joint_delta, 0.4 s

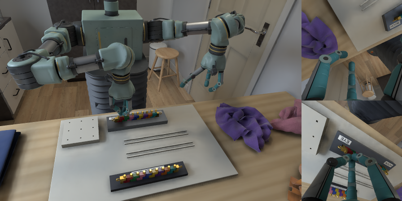R joints 91 17 -82 109 -128 120 142, 422 -14 79, 1 1 -100, 1 100 1, 0, tips 0 -7 147, 7 3 148, -5 4 146. L joints 116 61 -98 110 -116 123 -84, 426 335 162, 0 0 -100, -1 -100 0, 86, tips 0 111 126, 18 -10 146, -18 -10 147. Torso joints 239. Base. Camera 987 -84 584, -75 24 -62, 26 96 6

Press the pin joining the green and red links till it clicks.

R482501490504489490507500t500508495i488494493m509495495 L499499499497500500499501t500501499i501500500m499500501 B500500500
